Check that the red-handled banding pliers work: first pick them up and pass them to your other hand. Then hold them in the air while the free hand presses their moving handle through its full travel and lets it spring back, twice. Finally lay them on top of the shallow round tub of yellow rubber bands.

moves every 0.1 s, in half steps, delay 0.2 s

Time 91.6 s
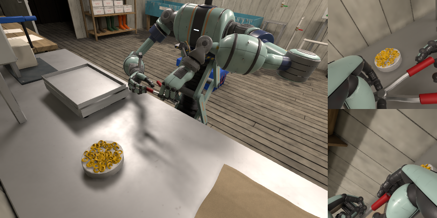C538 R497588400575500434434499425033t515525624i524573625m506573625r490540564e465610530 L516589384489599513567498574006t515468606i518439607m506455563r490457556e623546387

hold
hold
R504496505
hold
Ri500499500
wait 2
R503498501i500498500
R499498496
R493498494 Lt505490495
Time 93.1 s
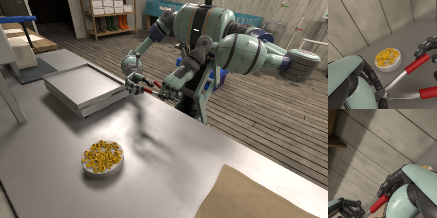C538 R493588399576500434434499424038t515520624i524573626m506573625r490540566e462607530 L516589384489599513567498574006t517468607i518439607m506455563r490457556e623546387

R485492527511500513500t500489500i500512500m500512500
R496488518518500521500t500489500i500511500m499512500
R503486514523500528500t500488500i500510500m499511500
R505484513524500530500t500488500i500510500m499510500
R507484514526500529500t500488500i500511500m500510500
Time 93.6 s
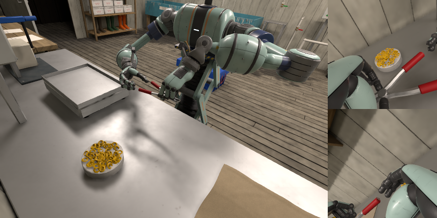C538 R487587405575511434434499425061t515510625i524585626m507586625r490540566e454599536 L516589384489599513567498575007t519469607i518439607m506455563r490457556e623546387

R507484514526500529500t500489500i500510500m500510500
R507484512526500529500i500507500
R507484512526500529500m500504500
R509484512526498531500 Lt500490495i502510495
R508486510524498530500
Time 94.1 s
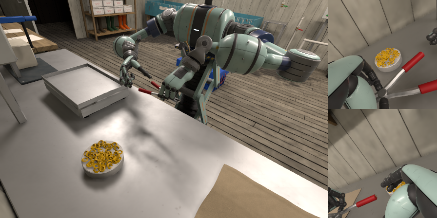C538 R487584409567544440434499425094t514492624i524602626m506601625r490540566e446586532 L516589384489599513567498575007t519469607i518439607m506455563r490457556e623546387

R507488508519500523500
R505490509515500516500
R505494507508500510500
hold
hold
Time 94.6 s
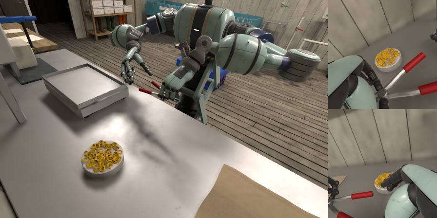C538 R487582411555568451434499425095t515492624i524601626m506602625r490540566e442574525 L516589384489599513567498575007t519469607i518439607m506455563r490457556e623546387

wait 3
R501498502
hold
R501498502
hold
hold
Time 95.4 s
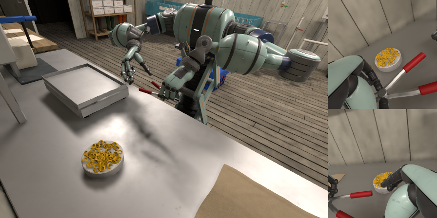C538 R487582411553570452434499425095t515492624i524601626m506602625r490540566e442574525 L516589384489599513567498575007t519469607i518439607m506455563r490457556e623546387

R512496487501498497500t500501500m500499500
R522494473505498496500t500503501i500502499
R530498461507498495500t500508502i500499500m500496500r500500498
R532506460504498494500t500499500i500501500m501500500r500500501
R531516469t500498499m500501500r500500501
R527522481r500500501
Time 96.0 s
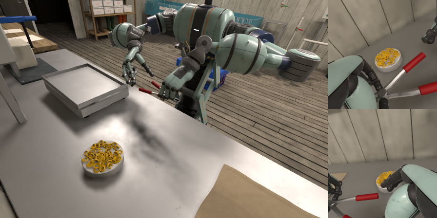C538 R490582406555570455435502424090t515494625i524599626m506601625r490540565e444573518 L516589384489599513567498575007t518469607i518439607m506455563r490457556e623546387

R522522490500500500500i500502499
R517516494
hold
R504502500
hold
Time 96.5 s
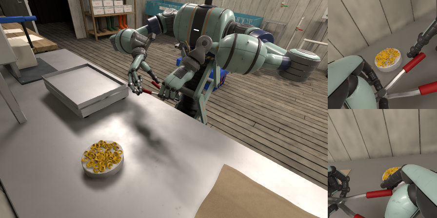C538 R496587400557569456436504423092t515493624i524598627m506601625r490540566e448576511 L516589384489599513567498575007t518469607i518439607m506455563r490457556e623546387

R503498503t500505501m500497500 Lt499490495
Rt500509501i500500499m500493500
Rt500511500i500497498m500490500
Rt500502500i500496498m500495500
Rt500496500m500495500
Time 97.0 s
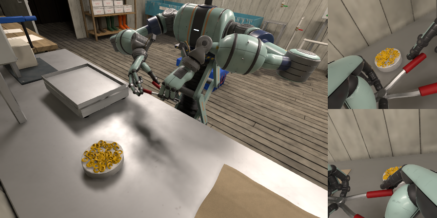C538 R497587400557569456436504423086t515496625i523596627m506599625r490540566e448576511 L516589384489599513567498575007t518468607i518439607m506455563r490457556e623546387

Rt500503501i500507500m500499500
Rt500510501i500505501m500497500r500500498
Rt501516500i500500501m500495500r500500497
Rm500494500
Ri500496500m500494499r500500497
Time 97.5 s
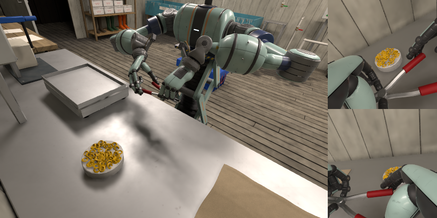C538 R497587400557569456436504423080t515500625i524599626m506592625r490540566e448576511 L516589384489599513567498575007t517468607i518439607m506455563r490457556e623546387

Rt500509500i500496500m500493499r500500497
Rt500510500i500496500m500493499
Rt500511500i500496500r500500497
hold
hold
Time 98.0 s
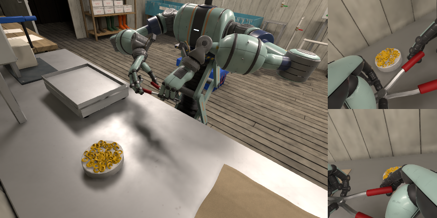C538 R497587400557569456436504423070t515505625i524594626m506587625r490540561e448576511 L516589384488599513566498575007t518468607i518439607m506455563r490457556e623546387

Ri499497500m500495500r500501498
Rt500513499i499495500m500494500
R501500504t501522498i499491500m500490499
Rt502526497i499489501m500489499r500501499
R500500504t502526496i499486500m500487498
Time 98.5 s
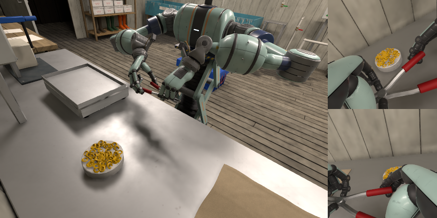C538 R497587400557569456436504423064t515508624i523592626m506584625r490541557e448576511 L516589384488599513566498575007t518468607i518439607m506455563r490457556e623546387

R500500504t502523496i499485499m500487498r500501499
R500500504i499485498m500489498
Rt501513498i500490499m500494500r500501499
Rt501505500m500498501 L503498503
Rt500499501i500495500m500502502
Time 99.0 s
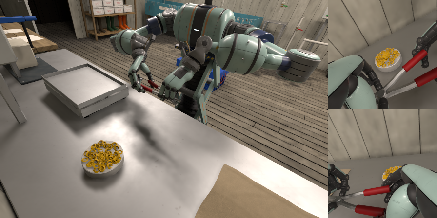C538 R496588400557569456436504423032t515528623i523581625m506568622r490543556e448577512 L516589384488599513567498575007t518468606i518438608m506455563r490457556e623546387

Rt500498501i500496500m500503501
Rt500497500i500498500m500504501r500499501
Rt501500500r500499503
R501498504t501501500r500498504
Ri499496500m500501500r500499504
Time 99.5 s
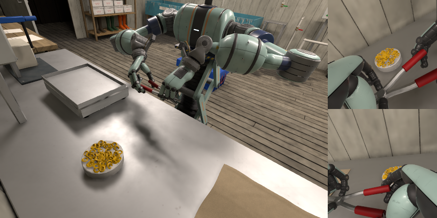C538 R496588400557569456436504423043t515519624i524584625m506571625r490543556e448577512 L516589384488598513567498575006t518468606i518439608m506455563r490457556e623546387

Rt500503500i499497500
Rt500502500i500498500r500500499
R503496503t500501500i500499500r500501498
Rt500501500i500499500
Rt500501500i500499500m500501500
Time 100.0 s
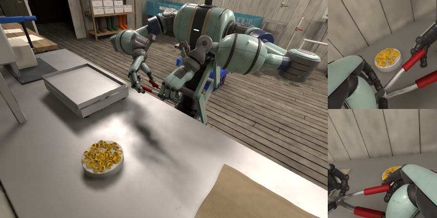C538 R496588400557569456436504423048t515516625i524586625m506572625r490541560e448577512 L516589384488598513567498575006t518468606i518439608m506455563r490457556e623546387

Ri500499500m500502500
Rt500501500i499499501m500503500
Rt500497500i499502501m500507501r500499501
Rt501497500i498501501m500510501r500498504
Rr500499505
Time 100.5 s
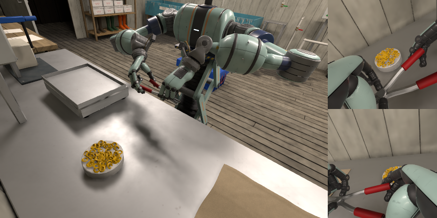C538 R497588400557569456436504423057t515511625i525592625m506574625r490542558e448577512 L516589384488599513567498575006t518468606i518439608m506455563r490457556e623546387

Rt501498500i498500501m500508500r500499505
Rt500497500i498502501m500507500r500500504
hold
R503496503t500496500i498503500m500507500 Lt499491496i502511493
Rt500496500
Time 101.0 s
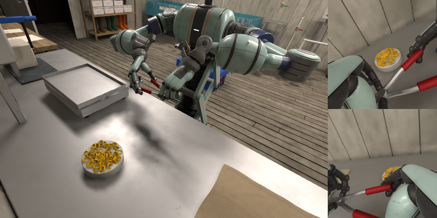C538 R496587400557569456436504423077t515502624i524600625m506588626r490540565e448577512 L516589384489599513567498575006t518468606i518439608m506455563r490457556e623546387

R504496500t500493500i500505499m500507500
Rt500493500i501505499m500507500
Rt500497500i501503499
Rt500499500i501501500m500504500
Rt500499500m500503499
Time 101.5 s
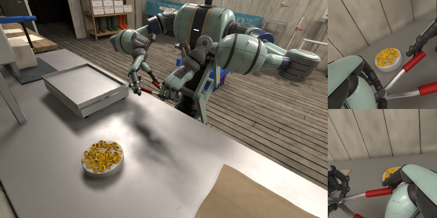C538 R497587400557569456436504423093t515493624i523605624m506598626r490541566e448576511 L516589384489599513567498575006t517468607i518439607m506455563r490457556e623546387

Rt500499500
R501500504497500497500i500499500m500501500
R502500506492500490500
R500500506485500482500i500498501
R498502507480502475500i500498501
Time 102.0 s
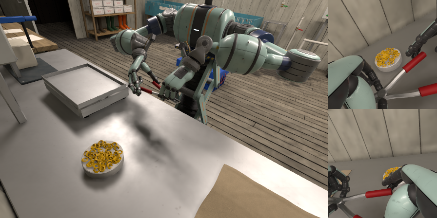C538 R497587400558569456436504423096t515492624i523605624m506601625r490541566e448577512 L516589384489599513567498575006t516468607i518439607m506455563r490457556e623546387

R498502507477502472500i500497501
R498502507477502472500
R500504504478502474500
R501506504478502474500
R501506504477502472500
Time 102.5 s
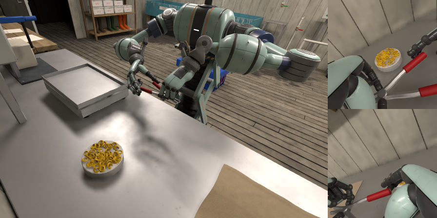C538 R496587400570544444436504423094t515492624i523601626m506601626r490541566e450588521 L516589384489599513567498575006t516468607i518439607m506455563r490457556e623546387

R502506506477502472500
R502504506477500472500
R503504503477500472500
R503504503481502477500
R505504502487502483500
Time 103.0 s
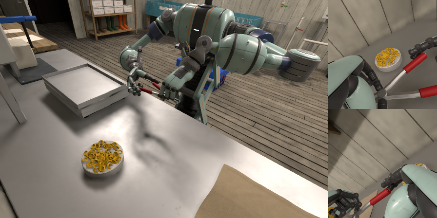C538 R496587400577512437436504423094t515492624i523601626m506601626r490541566e456601528 L516589384489599513567498575006t516468607i518439607m506455563r490457556e623546387

R503500503492500490500
hold
hold
Rt499501501
Lt502490495i502510495
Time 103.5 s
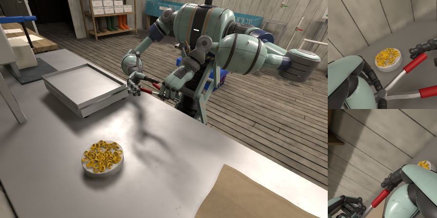C538 R496588400577499436436504423094t515492624i523601626m506601626r490541566e461607530 L516589384489599513567498575006t516468607i518439607m506455563r490457556e623546387

hold
hold
R508498504
hold
hold
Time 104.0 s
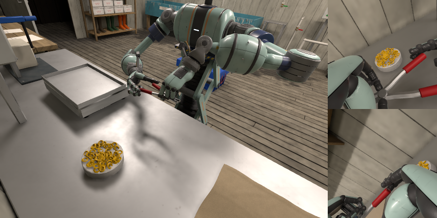C538 R496588400577499436436504423093t515493624i523601626m506601626r490541566e461607530 L516589384489599513567498575007t517468607i518439607m506455563r490457556e623546387

hold
R505500502496502501500t500501500i500498500m500498500
R506500504493502503500i501500500m500499500
R508502505491502504500t500505501i500499500m500498500r500500498
R508504505489504506500r500500497
R508504504489504506500t500504501i500498500m500498500
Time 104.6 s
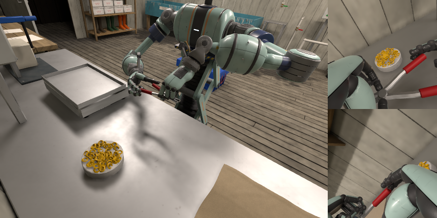C538 R497588401576498436436502424092t515493624i523600626m506600626r490541566e463609530 L516589384489599513567498575007t517469607i518439607m506455563r490457556e623546387

R508502504491502505500t500502500i500498500m500498500r500500497
Rt500502500m500498500r500500497
Ri500499500m500498500
Rt500502500i500498500m500498500r500501498
Rr500501498
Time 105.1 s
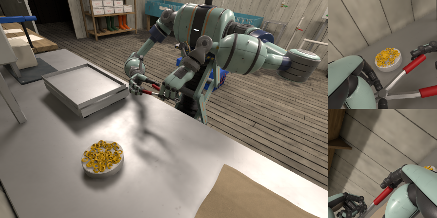C538 R498589401575496434434493425084t515499626i524598626m506598625r490541561e467612531 L516589384489599513567498575007t517469607i518439607m506455563r490457556e623546387

Rr500501499
R502502499t499500500
R499504498t499499500r500500501e499494485
Ri500501500r500499502e499494485
R505500502t500499500r500499503
Rm500501500r500499503
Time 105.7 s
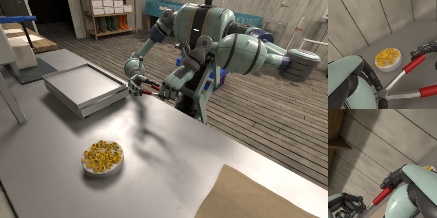C538 R497590400575496434434493425082t515499625i524596626m506596625r490542559e467612531 L516589384489599513567498575007t517469607i518439608m506455563r490457556e623546387

Rt500499500
Rr500500502
R503496503498500501500t500501500m500499500r500500501
R503494503496500501500t500504500i500498500m500498500r500500499
R505494502497500503500t500499499i500501500m500502500r500500503
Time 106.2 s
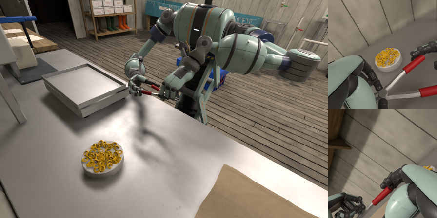C538 R497590400575496434434493425085t515496625i524597626m506597626r490541563e468613531 L516589384489599513567498575007t517469607i518439608m506455563r490457556e623546387

R505494502497500503500t499497499
Rt499496499
R503496503498500501500r500500501
R503498503
Rt500502500i500498500m500498500
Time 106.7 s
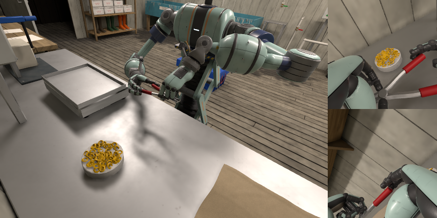C538 R497589400575496434434490426088t515495624i524598626m506598626r490541566e468613531 L516589384489599513567498575007t517469607i518439608m506455563r490457556e623546387

Rt500506501i500499500r500500499
Rt500502501i500501500m500499500
Rt500502501i500501500
Rt500505500i500498500m500498500r500500498
Rt500506500r500500497
hold
